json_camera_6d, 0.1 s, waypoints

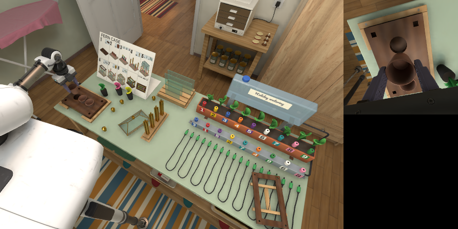R -580 -159 1045, -1 56 83, 51 -71 48, 50. Base. Camera 916, 1 -56 -83
{"arm": {"position": [-0.580, -0.159, 1.045], "rotation": [-0.859, -0.431, 0.278, 0.513, -0.709, 0.484], "gripper": 0.050}, "base": [0.000, 0.000, 0.000]}

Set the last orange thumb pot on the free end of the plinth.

{"arm": {"position": [-0.599, -0.141, 1.091], "rotation": [-0.867, -0.418, 0.269, 0.498, -0.717, 0.488], "gripper": 0.046}, "base": [0.000, 0.000, 0.000]}
